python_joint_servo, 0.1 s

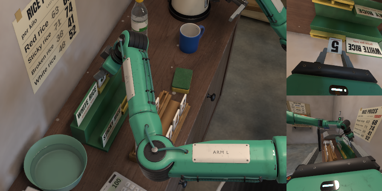R joints 9 34 22 129 -68 76 -49, 444 -255 309, 32 95 -7, 92 -29 28, 110. L joints 81 17 -78 83 50 -81 61, 755 24 174, 56 -3 -83, 6 100 1, 49. Torso joints 599. Camera 306 908 1316, 20 -58 -79, -95 -33 0
right.servo_j([0.164, 0.588, 0.390, 2.260, -1.194, 1.334, -0.856])
right.gripper.move(0.110)
left.servo_j([1.416, 0.305, -1.369, 1.442, 0.879, -1.405, 1.056])
left.gripper.move(0.049)
torso.move(0.599)

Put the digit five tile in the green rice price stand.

left.servo_j([1.408, 0.306, -1.371, 1.443, 0.874, -1.401, 1.059])
left.gripper.move(0.037)
